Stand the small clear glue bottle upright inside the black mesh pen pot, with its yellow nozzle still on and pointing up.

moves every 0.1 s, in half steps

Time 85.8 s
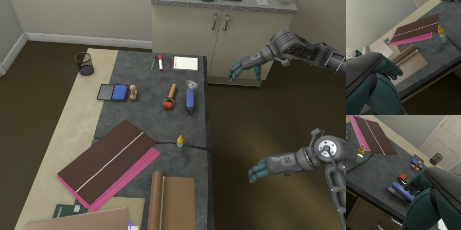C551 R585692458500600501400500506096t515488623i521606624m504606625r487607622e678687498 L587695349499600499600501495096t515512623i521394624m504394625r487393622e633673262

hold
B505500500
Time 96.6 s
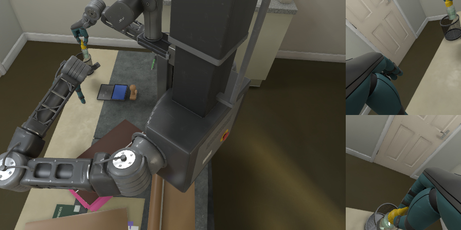C551 R396701525500600500408500539004t516531624i516556626m506545563r489543556e503680492 L406695433499600500580501440096t515512623i521394624m504394625r487393622e397673334

B523515486
B518513489
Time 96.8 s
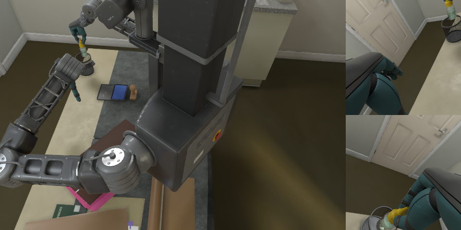C551 R394701528500600500409500541004t516531624i516556626m506545563r489543556e499680493 L402695436499600500578501438096t515512623i521394624m504394625r487393622e390673337

B513510492
B508506495
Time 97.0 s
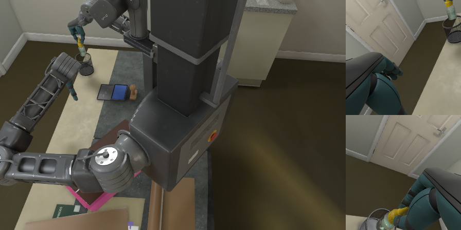C551 R392701529500600500409500542004t516531624i516556626m506545563r489543556e497680493 L399695437499600500578501437096t515512623i521394624m504394625r487393622e386673339

hold
hold
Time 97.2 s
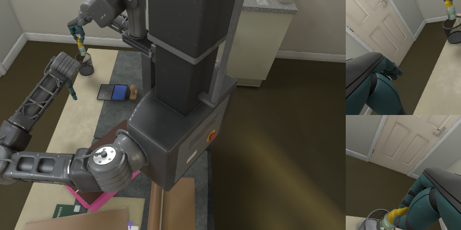C551 R392701529500600500409500542004t516531624i516556626m506545563r489543556e496680493 L399695437499600500578501437096t515512623i521394624m504394625r487393622e385673340

hold
hold
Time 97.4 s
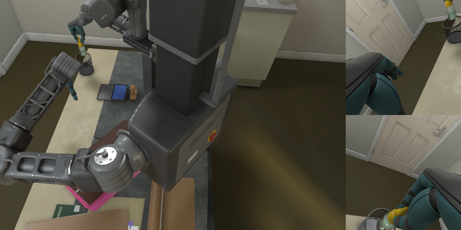C551 R392701529500600500409500542004t516531624i516556626m506545563r489543556e496680493 L400695437499600500578501437096t515512623i521394624m504394625r487393622e385673339

hold
hold
hold
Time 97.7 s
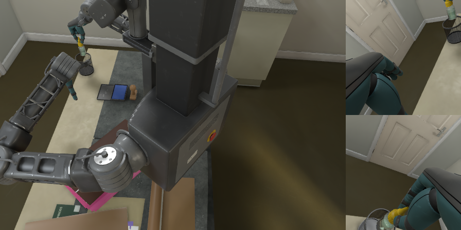C551 R392701529500600500409500542004t516531624i516556626m506545563r489543556e496680493 L399695437499600500578501437096t515512623i521394624m504394625r487393622e385673339

R494522503
R489548505
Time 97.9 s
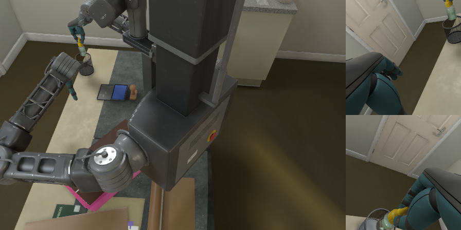C551 R392702529500600500409500542004t516531624i516556626m506545563r489543556e496680492 L399695437499600500578501437096t515512623i521394624m504394625r487393622e385673339

R491572505
R495584505
